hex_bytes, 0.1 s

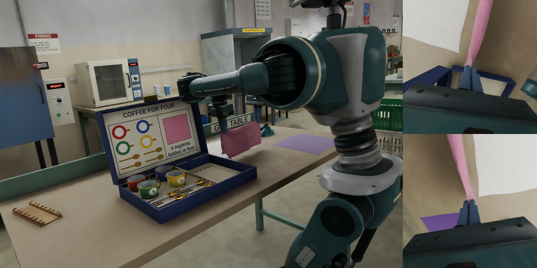R 244 302 1390, -9 99 -6, -66 -1 75, 2. L 70 302 1238, 8 99 7, 66 0 -75, 2. Base. Camera 449, -2 24 97, 100 10 0

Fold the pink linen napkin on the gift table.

7FC7F182C7E38057FDFD67FA80E82B81C803803FFF800800800
